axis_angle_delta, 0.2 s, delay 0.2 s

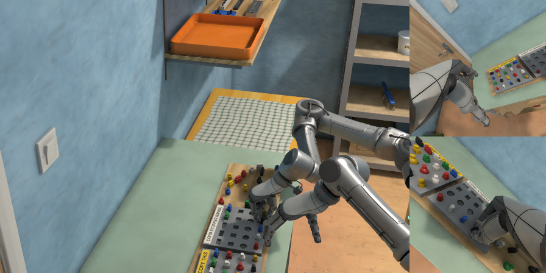R 587 -114 43, -4 1 -100, 100 -2 -4, 2, tips 16 36 134, 18 61 136, 7 48 68, -11 46 60. L 549 246 278, 0 0 -100, -100 0 0, 104, tips 9 10 133, 25 -112 135, 6 -113 135, -11 -113 131. Base. Camera 751 1284 1164, 2 -86 -50, -100 -2 1

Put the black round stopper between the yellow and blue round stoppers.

right position: 0.0 0.0 -0.1; gripper: 0.4; thumb: 0.0 -0.1 0.0; index: 0.0 0.1 0.0; middle: 0.0 -0.1 0.1; ring: 0.0 0.0 0.0
base: 0.0 0.0 0.0
